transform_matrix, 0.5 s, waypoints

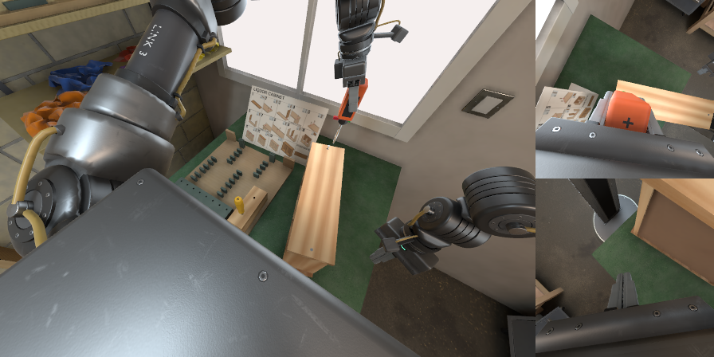R 355 -149 244, -22 12 -97, 47 88 0, 0. L 625 97 473, 10 -32 -94, -96 -28 0, 42. Base. Head 34 55. Camera 110 40 761, 47 32 -82, 56 -83 0
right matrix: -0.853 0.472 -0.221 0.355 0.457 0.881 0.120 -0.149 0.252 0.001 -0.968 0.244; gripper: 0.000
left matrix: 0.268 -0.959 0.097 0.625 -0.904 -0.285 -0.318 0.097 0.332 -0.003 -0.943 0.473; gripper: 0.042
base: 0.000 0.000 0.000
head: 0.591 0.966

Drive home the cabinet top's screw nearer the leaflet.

right matrix: -0.853 0.472 -0.221 0.354 0.457 0.881 0.120 -0.149 0.252 0.001 -0.968 0.243; gripper: 0.005
left matrix: 0.267 -0.959 0.097 0.620 -0.904 -0.285 -0.318 0.108 0.332 -0.003 -0.943 0.460; gripper: 0.032
